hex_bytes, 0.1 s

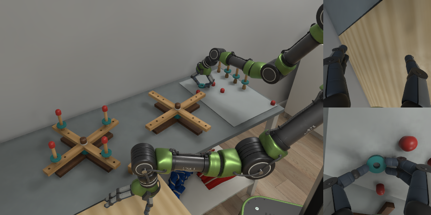R 248 1020 1517, 0 100 0, 92 0 -40, 32, tips 0 -25 129, 12 23 131, -12 24 131. L -108 897 602, -53 85 -6, 84 53 9, 126, tips 0 75 145, 12 -74 147, -12 -74 147. Base. Camera 1033, 0 62 79, 100 -1 0

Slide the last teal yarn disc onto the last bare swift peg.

8007FA7F6800800800DE780080C7FA800800800800800800800800800800800800000800800800800800800800800800800800800
